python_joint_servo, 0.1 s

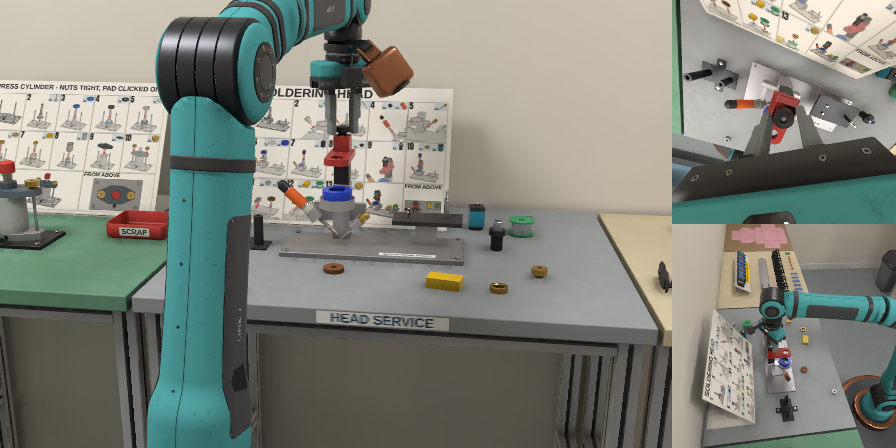R joints -15 6 81 0 92 139, 695 169 220, 0 0 -100, 83 -56 0, 33. Camera -568 -568 468, 82 49 -28, 51 -86 0
arm.servo_j([-0.260, 0.103, 1.422, 0.002, 1.609, 2.424])
arm.gripper.move(0.033)

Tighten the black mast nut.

arm.servo_j([-0.260, 0.105, 1.420, 0.003, 1.613, 1.782])
